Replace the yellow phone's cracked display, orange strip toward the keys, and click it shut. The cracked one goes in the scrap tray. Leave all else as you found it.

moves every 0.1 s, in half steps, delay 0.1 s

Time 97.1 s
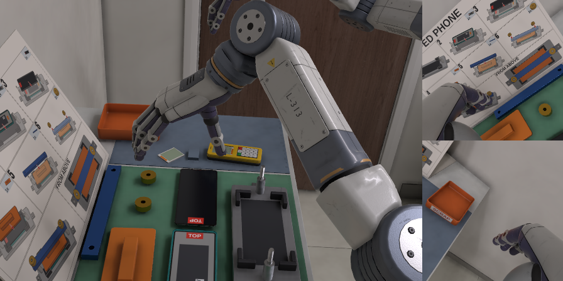C533 R523611532500600500400500502096t515488623i521606624m504606625r487607622l472604602e601609574 L496613418500600500600500498096t515512623i521394624m504394625r487393622l472396602e559602355

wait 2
R499502494498498501500
R499504487496494500500
R498506477493492499500e500502500
R499506468488488499500e500500500
R500506456485486500500e500498500
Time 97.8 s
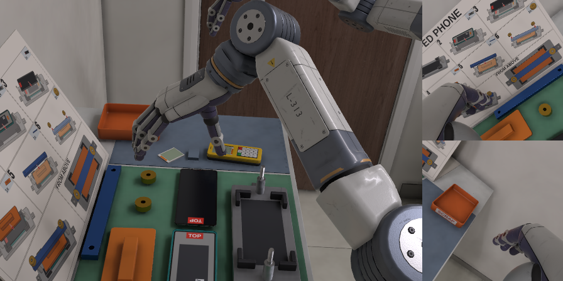C533 R522611530500600497400500499096t515488623i521606624m504606625r487607622l472604602e601609574 L496613418500600500600500498096t515512623i521394624m504394625r487393622l472396602e559602355

R502508446482482499500e501496502
R504508439478480499500e500500500
R507508431472478497500e497502497
R512504423468478497500e497500497
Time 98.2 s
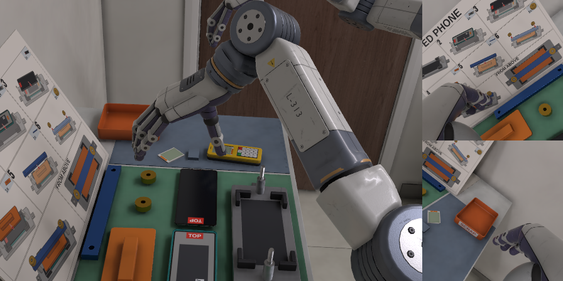C533 R523613517502599483401500485096t515488623i521606624m504606625r487607622l472604602e600609574 L496613418500600500600500498096t515512623i521394624m504394625r487393622l472396602e559602355

R516502417464476494500e501498502
R519494410458476494500e500498500
R523488409453478492500e499504498
R527482407449480490500e500502500
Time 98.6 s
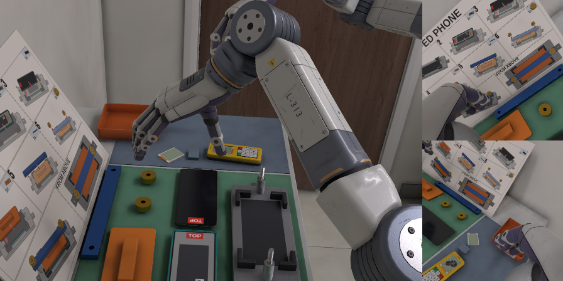C533 R526612499510591460405497469096t515488623i521606624m504606625r487607622l472604602e600609574 L496613418500600500600500498096t515512623i521394624m504394625r487393622l472396602e559602355

R528474409445482485500e497500499
R527464414440486483500e500500500
R525454419436490480500e500502500
R519446428434496475500e497502497
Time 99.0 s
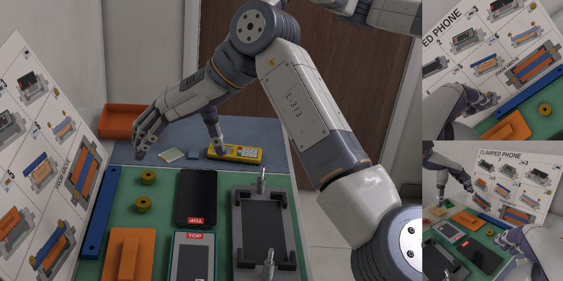C533 R531607482522573435408493461096t515488623i521606624m504606625r487607622l472604602e599609573 L496613418500600500600500498096t515512623i521394624m504394625r487393622l472396602e559602355

R508440439432500471500e497502499
R496438451430506465500e497500497
R482438464432512460500e494500496
R470442476434516455500e491498495
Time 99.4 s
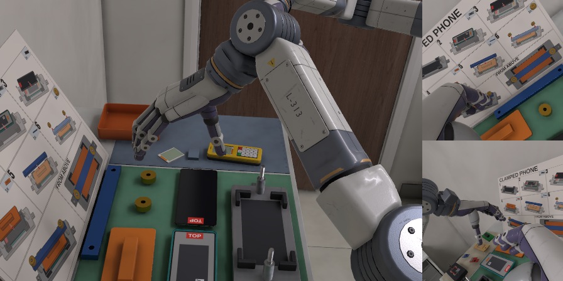C533 R533594469533531411407493464096t515488623i521606624m504606625r487607622l472604602e598609573 L496613418500600500600500498096t515512623i521394624m504394625r487393622l472396602e559602355

R455450487438520449500e489498494
R441462495442522443500e485496491
R432472500445524439500e479492487
R426488500449524435500e476490486
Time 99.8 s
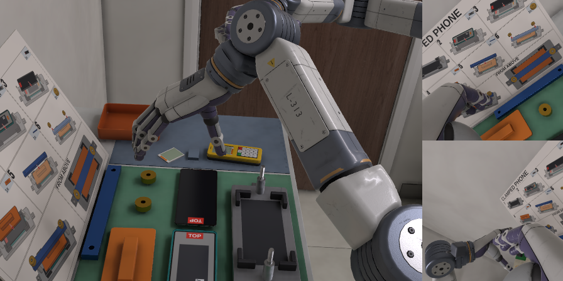C533 R524582465522480405404512475096t515488623i521606624m504606625r487607622l472604602e596608572 L496613418500600500600500498096t515512623i521394624m504394625r487393622l472396602e559602355

R421504500456522430500
R419522499460522426500
R424538496465522426500e470484483
R430554494470524423500e470482481
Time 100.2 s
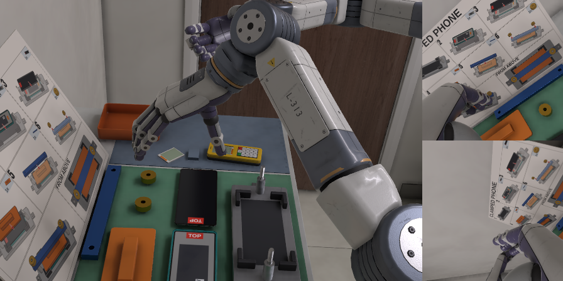C533 R505581466484445418417553481096t515488623i521606624m504606625r487607622l472604602e589605568 L496613418500600500600500498096t515512623i521394624m504394625r487393622l472396602e559602355

R438572493476522421500
R450584491482522420500
R462598493486524419500e467468475
R475602493490524417500e469474474
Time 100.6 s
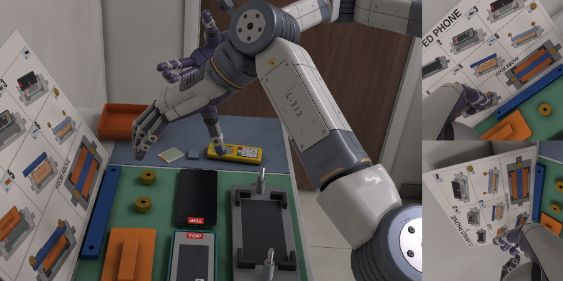C533 R493594466448450431447582479096t515488623i521606624m504606625r487607622l472604602e585601565 L496613418500600500600500498096t515512623i521394624m504394625r487393622l472396602e559602355

R486608498491528414500e472478475
R497602503487532412500e470474472
R510596509483540407500
R517576514475550404500
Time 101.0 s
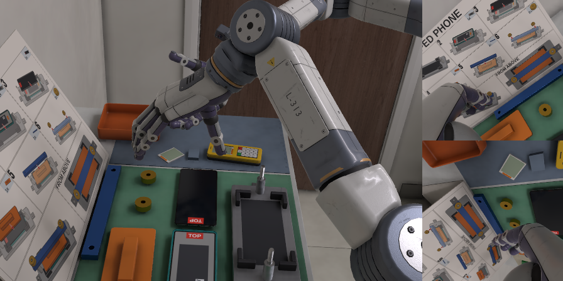C533 R489616466416485447497597476096t515488623i521606624m504606625r487607622l472604602e579596560 L496613418500600500600500498096t515512623i521394624m504394625r487393622l472396602e559602355

R523552516469560405500e473500468
R522526514465564415500e480518474
R521510513465562426500e483524477
R519500513466560434500e487526480
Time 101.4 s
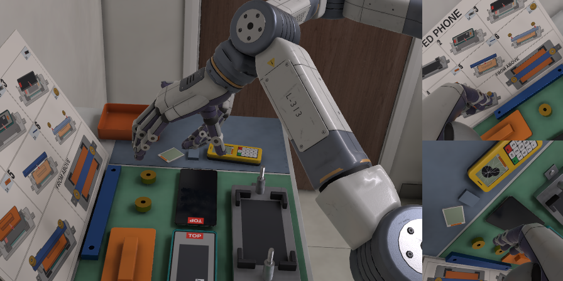C533 R493630471410540484542572444096t515488623i521606624m504606625r487607622l472604602e573598553 L496613418500600500600500498096t515512623i521394624m504394625r487393622l472396602e559602355

R521496513469558439500e491528484
R524490514470554443500e490526483
R525490513474552446500e494528485
R527490512477548449500e493528484
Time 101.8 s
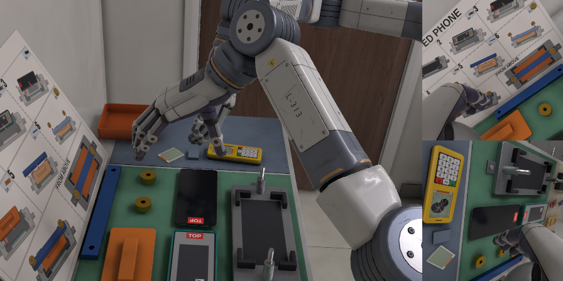C533 R498631473428569502539542418096t515488623i521606624m504606625r487607622l472604602e572602551 L496613418500600500600500498096t515512623i521394624m504394625r487393622l472396602e559602355

R528490509478544451500e497528488
R527488508482538453500e497524488
R526488508483534457500e498520490
R524488509487530460500e498518490
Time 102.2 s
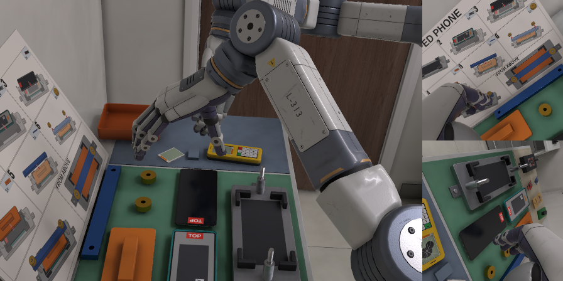C533 R504629476457590507522517404096t515488623i521606624m504606625r487607622l472604602e571607548 L496613418500600500600500498096t515512623i521394624m504394625r487393622l472396602e559602355

R524490509488528464500e498520490
R521490508490524467500e499516492
R517490508492520471500e499514494
R514492507493516475500e500510496
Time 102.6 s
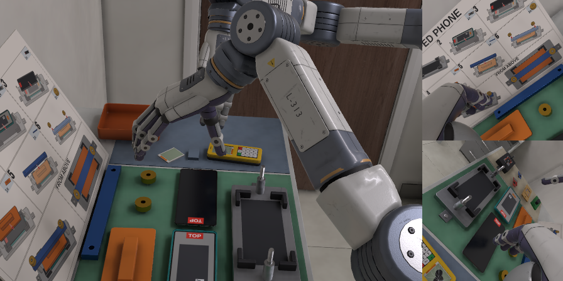C533 R511627477485599503504504400096t515488623i521606624m504606625r487607622l472604602e570611546 L496613418500600500600500498096t515512623i521394624m504394625r487393622l472396602e559602355

R513494505496512480500e499512494
R511494504498508486500
R507496501498506490500
R503498501
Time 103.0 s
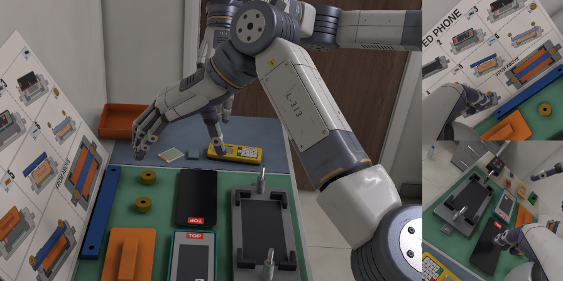C533 R514626478498600501496501400096t515488623i521606624m504606625r487607622l472604602e570613546 L496613418500600500600500498096t515512623i521394624m504394625r487393622l472396602e559602355

hold
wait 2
Lt501500500i500499500
Lt524485503i501491496m500495499r500499500
Lt552455494i503480490m500483497r499490497l499497498
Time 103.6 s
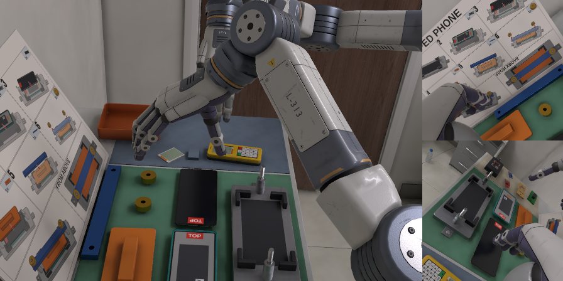C533 R514626478500600500495500400096t515488623i521606624m504606625r487607622l472604602e570613546 L496613418500600500600500498096t515512623i521394624m504394625r487393622l472396602e559602355

Lt558426475i505465476m500470490r497479491l496495496
Lt529411456i505468475m500463481r496475486l491488490
Lt494426458i503482483m500476486r496475481l489482483
Lt480456473m500487490r498484486
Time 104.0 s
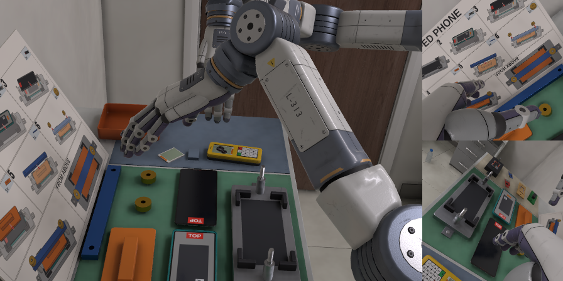C533 R514626478500600500495500400096t515488623i521606624m504606625r487607622l472604602e570613546 L496613418500600500600500498064t579442602i526363604m504363616r485373613l468392600e559602355

Lt484483491m501493494r499494495l497495495
Lt491497502i501501501m500510507r500505505l499498498
Lt492507510i502511510m500563521r502540521l501514511
Lt487515515i502525518m501604493r506588505l508554515
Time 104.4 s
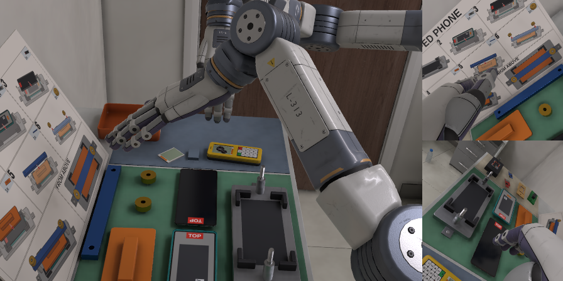C533 R514626478500600500495500400096t515488623i521606624m504606625r487607622l472604602e570613546 L496613418500600500600500498029t560400577i526360602m504351607r483360603l461380589e559602355

Lt479520514i502524515m501592449r507595460l516580487
Lt480515508r504559441l514566456
Lt487508504i501503501r502517455l511527451
Lt494503501i500501500
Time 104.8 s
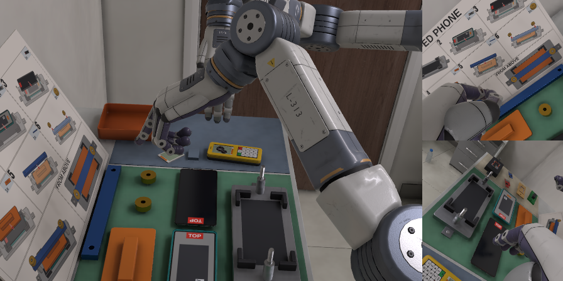C533 R514626478500600500495500400096t515488623i521606624m504606625r487607622l472604602e570613546 L496613418500600500600500498000t535419594i529390623m505461572r490463570l477464570e559602355

Lt499502500i500498499m500499495r500499494
R501504502t500508501i500493501m500492500r500492500l500494503 L508500503m500499495r500499496l500499497
R503514503499502498500t500512501i500488501m500488500r500488500l500491505 L533500516500502496500i501496498r500499497
R504530505501504497500t500513501i500486501m500488500r500488500 L569500533500502491500
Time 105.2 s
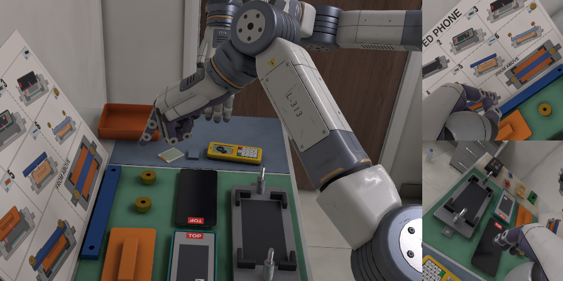C533 R514626479500600500495500400094t515492624i521601625m504602625r488602622l472601604e571614546 L497613419500600500600500498000t533421594i528393624m505460565r490462560l478463555e559603355

R505554507502506499500t500512500i500488500m500488500r500488500l501494503 L616500560500504491500e498476496
R504574509500506500500t500512500i500489500m500488500r500488500l501491503 L649506580499506492500e498436495
R503584507t500503500i500499500m500499500r500494500l501493502e516522512 L653518588498508490500e496408500
R503578503t501516500i500493500m500496500r500495500l500492501e523536507 L635534593499508487500e491422528
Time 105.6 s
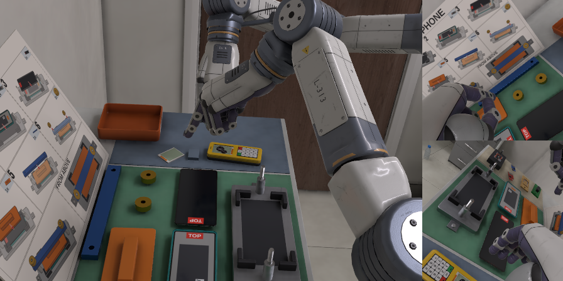C533 R515637480501600500491500400063t515508624i521585626m504586625r488586622l473590609e575619549 L521613431505600500600495495000t533422595i529393624m505460564r490462559l478462554e559593354

R503562501t500501500i500499500m500499500 L605552598501506487500e480448555
R500538500t501516498i500491499m500493499 L574562603499506487500e474476579
R496516502t499496500i500499500m500496500 L542566608500508489500e473502597
L516566611500508489500
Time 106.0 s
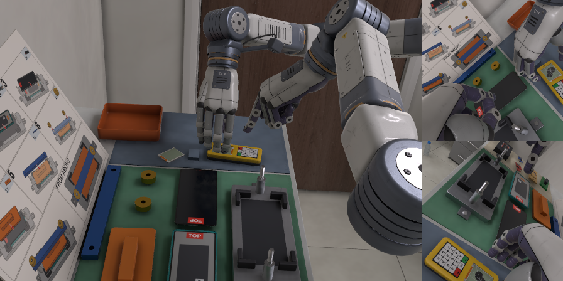C533 R515648480501600500491500400053t516515624i521582625m504585625r488584622l473585609e577624549 L539622447512599499599488491000t533422595i529393624m505460564r490462559l478462554e556586363

R500500500i500503500 L493566608500506491500
Rt500497500 L482566593500506491500
L483564565
L489556533
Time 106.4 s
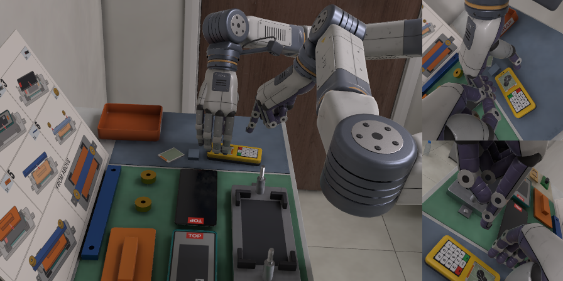C533 R515649480501600500491500400056t515511625i521582625m504582625r488583622l473585609e577624549 L540635468518598497597481486000t533422595i529393624m505460564r490462559l478462554e552592383

L496540511
L498526501
L499512498
hold
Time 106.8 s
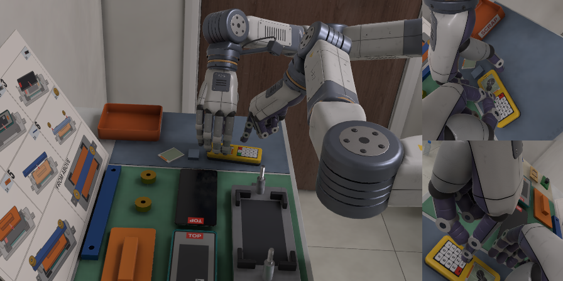C533 R515648480501600500491500400056t515511625i521583625m504582625r488583622l473585609e577624549 L539644473519598497597481486000t533422595i529393624m505460564r490462559l478462554e552597387

hold
hold
R500514500500502500500 L502512499
R500528500 L503524497
R503530501 L503528497
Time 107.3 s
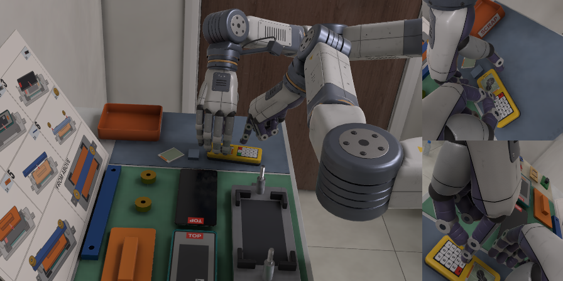C533 R515649480501600500491500400056t515511625i521583625m504582625r488583622l473585609e577625549 L539645473519598497597481486000t533422595i529393624m505460564r490462559l478462554e552598387

R501522502 L502522499e501506497
L506526499e501508497
R500504500 L508530499i500497498e501510497
L508528499i500497498
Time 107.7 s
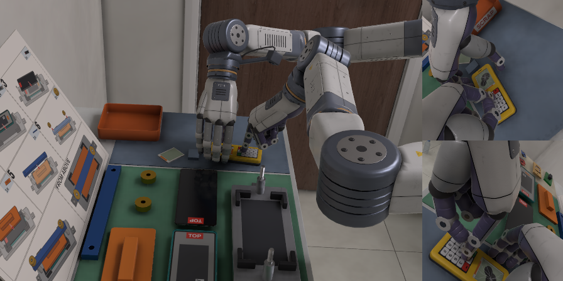C533 R515654480501600500490500400056t515511625i521583625m504582625r488583622l473585609e578626549 L540650472518598498597482486000t533422595i528392623m505460564r490462559l478462554e552600386

Li500498498
R494502501500500500500 Li500499498
Li501499498
Li502500498
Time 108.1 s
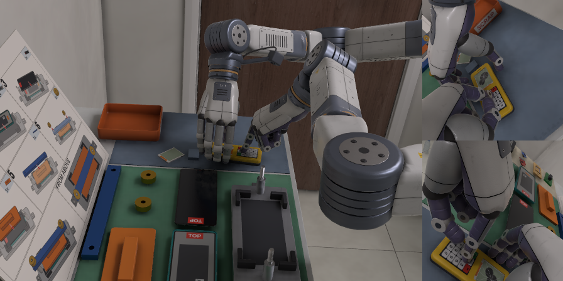C533 R516654480500600500491500400056t515511625i521583625m504582625r488583622l473585609e578626549 L541650472515599499598485485000t533422595i528388621m505460564r490462559l478462554e552600385

Li502502498
hold
R495504502 Li501504500
R495504502 Li501504502
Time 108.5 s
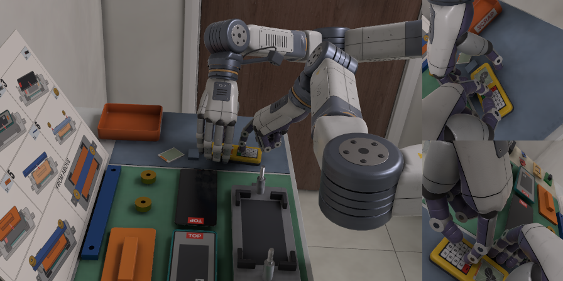C533 R515654480500600500491500400056t515511625i521583625m504582625r488583622l473585609e578626549 L541651472515599499598485486000t533422595i529387618m505460564r490462559l478462554e552600385

R495504502 L499518498496502491500i501505503
hold
Li501505503
Li501506503
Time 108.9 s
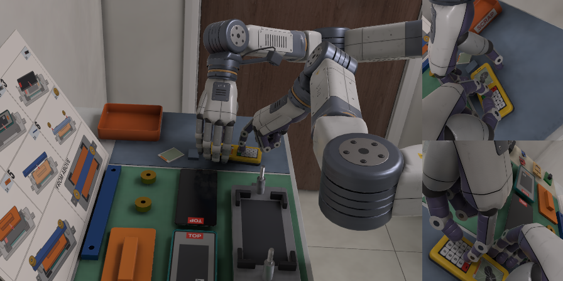C533 R515654480500600500490500400056t515511625i521583625m504582625r488583622l473585609e578626549 L540651472514599499598486485000t533422595i529388619m505460564r490462559l478462554e552600385

Rt500508500i500491500m500492500r500492500l500491500 Li501506503
Rt500512500i500488500m500488500r500488500l500487500 Li501506503
Rt500512500i500488500m500488500r500488500l500488500 Li501506504
Rt500500499i500499500m500500499r500496500l500498500 Li501507504
Rt501514497i500494499m500498498r500498499
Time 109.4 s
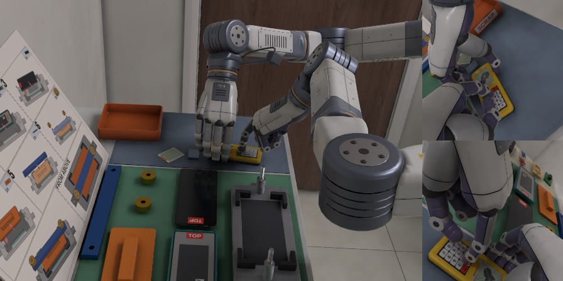C533 R515654480500600500491500400043t515517625i521576626m504575626r487573622l472572609e578626549 L540651472514599499598486485000t533422595i530388621m505460564r490462559l478462554e552600385

Rt503532490i500486496m500494497r500498499
Rt504542484i499478494m500489497r500494499 Li500507503
Rt504540485i499477494 Li500508503
R496500502t504541484i499474493m501485496l500496500 Li500507502
R496496502r501493498
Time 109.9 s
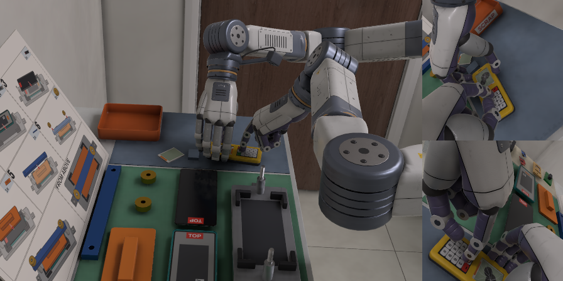C533 R515654480500600500491500400040t515521624i520576625m504576625r487574622l472574609e578626549 L540651472514599499598486485000t533422595i529389621m505460564r490462559l478462554e552600385

R496490502l500497500 Li500507502
R498486501 Li500508503
R498488501t502538486i500477494m500487497r501495499
R496488502m500488497 Li500509503
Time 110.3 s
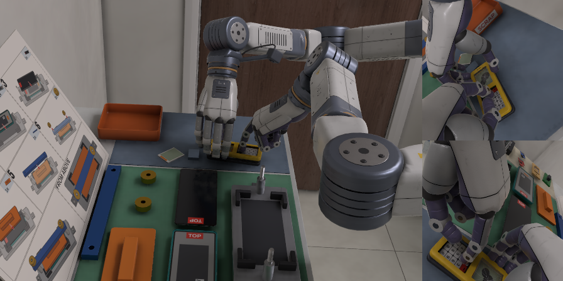C533 R515652480500600500491500400039t517521624i520576625m504574625r487573621l472571609e578625549 L540651472514599499598486485000t533422595i529389621m505460564r490462559l478462554e552600385

R496488502
Rt501537487i500478495 Li499509503
Li499509503
Rt500536487r500496499
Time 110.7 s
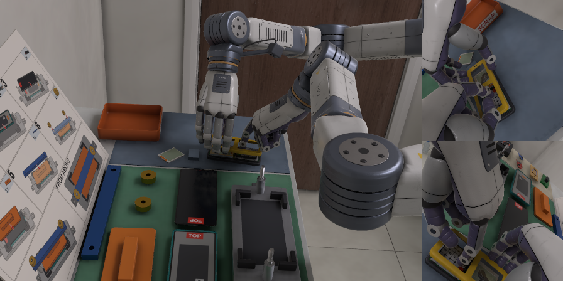C533 R515649480500600500490500400040t517520624i521576625m504575625r488573621l472571609e577625549 L540651472514599499598486485000t533422595i529389621m505460564r490462559l478462554e552600385

Li499510503
Rt500535488i499479495m501489497
L497508499
R496500502 L489490500
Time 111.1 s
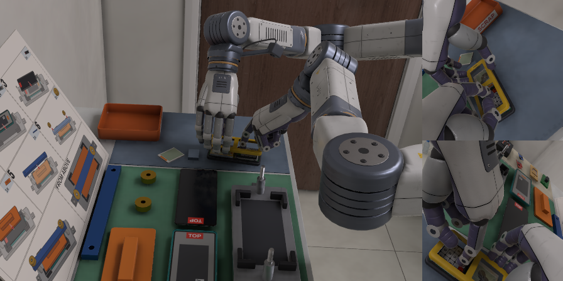C533 R515649480500600500490500400040t515520624i521575625m504575625r487573621l472571609e577625549 L540651472514599499598486485000t533422595i529389621m505460564r490462559l478462554e552600385

L491468500
R500496500t501534489 L502448499i499506502
L510442498i500495499
L514450498i501492498
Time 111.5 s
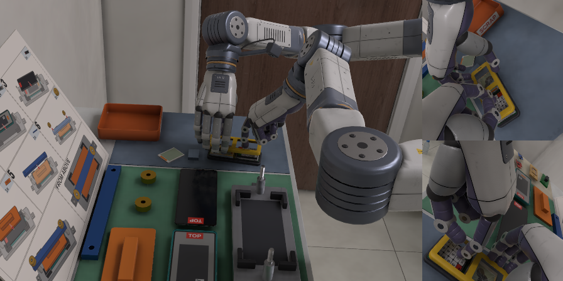C533 R515649480500600500490500400040t515520624i521575625m504575625r487573621l472571609e577625549 L539645472518598497597482485000t533422595i528399624m505460564r490462559l478462554e552597386

R501498506 L525468498i501492497
R502494514 L538482496
R515494544 L535494495
R529496579 L521498497
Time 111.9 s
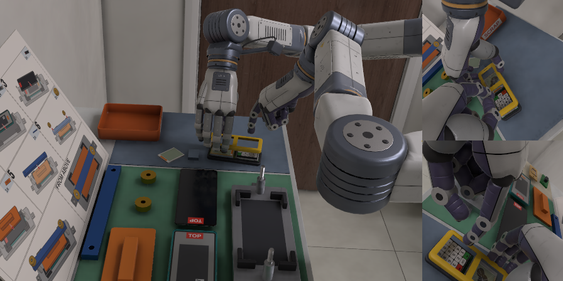C533 R515649481500600500490500400040t515520624i521575625m504575625r487573621l472571609e578624549 L544638472519598497597481485000t533422595i529391621m505460564r490462559l478462554e552594386

R535504598 L506500499
R533510595
R522522565
R511534530
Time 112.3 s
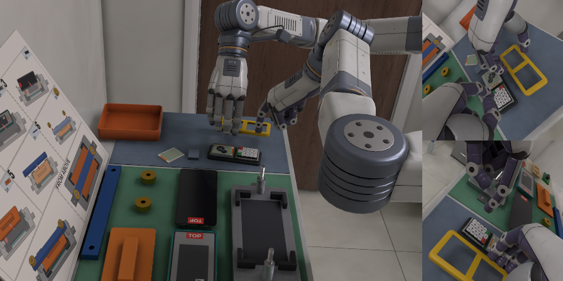C533 R521649498500600500490500400040t515520624i521575625m504575625r487573621l472571609e588624560 L547637471519598497597481485000t533422595i529390621m505460564r490462559l478462554e552594386

R503534507
R501524502
R498510501
hold
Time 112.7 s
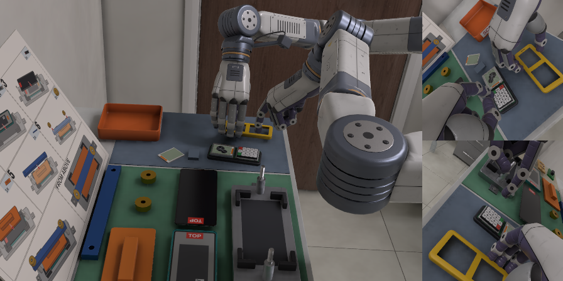C533 R523655502500600500490500400040t515520624i521575625m504575625r487573621l472571609e591625562 L546637471519598497597481485000t533422595i529390621m505460564r490462559l478462554e552594386

hold
hold
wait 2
R504500498
R504498498
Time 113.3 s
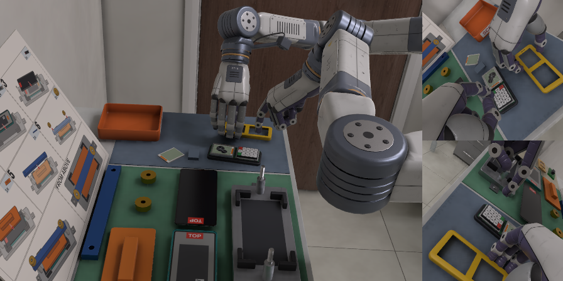C533 R523655502500600500491500400040t515520624i521575625m504575625r487573621l472571609e591625562 L546637471519598497597481485000t533422595i529390621m505460564r490462559l478462554e552594386

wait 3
Rt500520495i500489498m500494498r501498500
Rt500502500i500499500m500499500r500499500
R502498499t500498500i500502500m500502500r500502500l500502500
Rt500497500i500504500m500504500r500504500l500505500
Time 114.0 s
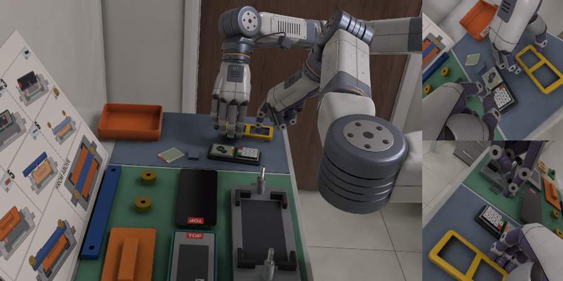C533 R523655502500600500490500400042t515518624i521576625m504575625r487574622l472571609e592625563 L546637471519598497597481485000t533422595i529390621m505460564r490462559l478462554e552594386

R500500500t500491499i500509500m500509500r500508500l500513500
hold
Rt500496500i500502500m500502500l500507500
Ri500498500
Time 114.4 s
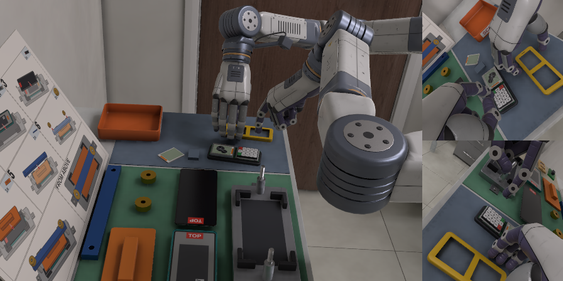C533 R523654502500600500490500400059t515510624i521584626m504584626r487581622l472583609e592625563 L546637471519598497597481485000t533422595i529390621m505460564r490462559l478462554e552594386

R500496500t500502501i500497500
R500488500
R500478500
R500476500
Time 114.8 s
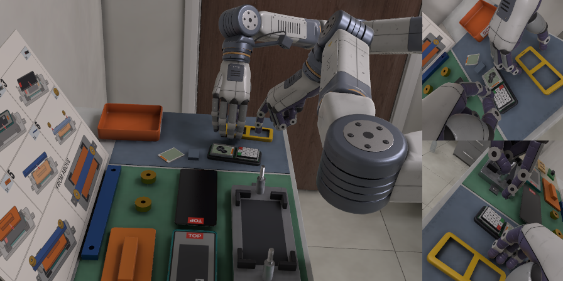C533 R523654502500600500490500400055t515512625i521582626m504582626r487582622l472584609e591625563 L546637471519598497597481485000t533422595i529390621m505460564r490462559l478462554e552594386

R500480500
R500490500
R500496500
hold
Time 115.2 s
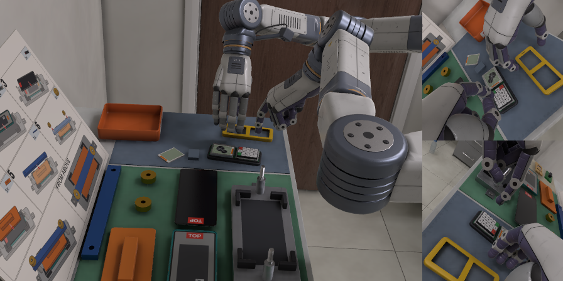C533 R523650502500600500491500400055t515512625i521581626m504582626r487582622l472584609e591624563 L546637471519598497597481485000t533422595i529390621m505460564r490462559l478462554e552594386

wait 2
Rt500498500i499503500m500496499r500499500
Rt500491501i498511501m500480489r501488497l501495500
Rt500483500i496519500m501466470r502466479l504476495
Rt501480498i496518498m502468460r502462460l506459476
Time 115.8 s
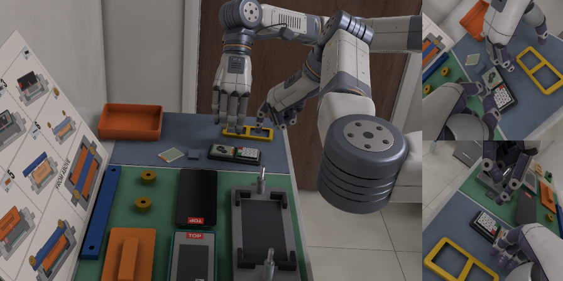C533 R523650502500600500490500400057t514506625i519589626m504568619r488574620l473580609e591624563 L546637471519598497597481485000t533422595i529390621m505460564r490462559l478462554e552594386

Rt501485497i497512497m502483463r501474451l506462455
Ri498505498m501495482r500491468l502480460
Rt500496499m500498493r501499485l500498477
Rm500500496r501500495l500500494
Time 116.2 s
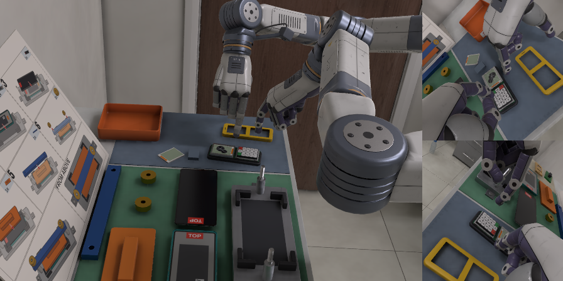C533 R523650502500600500490500400069t515488623i515602625m506543578r489540569l478538564e591624563 L546637471519598497597481485000t533422595i529390621m505460564r490462559l478462554e552594386

Rr501500498l501500498
Rm500501497r500500499l501500498
R497500488t500516502i500488501l500501497e495496498
R491502469500502500500t500518499l500501498
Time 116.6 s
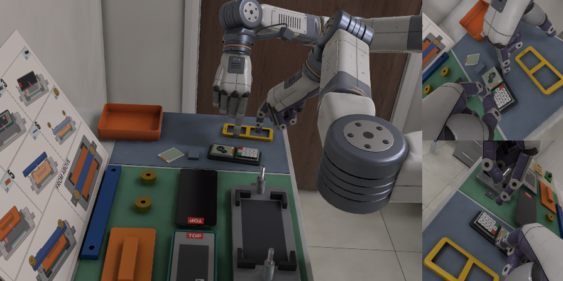C533 R523650501500600500490500400067t515490623i515601625m506544574r490540567l479539561e590623562 L547637471519598497597481485000t533422595i529390621m505460564r490462559l478462554e552594386

R481502438500504500500t500516497i500488499
R469504406500506500500t500511490i500491489
R468504398500506500500t500510486i500489484
R474504417t501513496i501491498m500500499r500500499l500500499
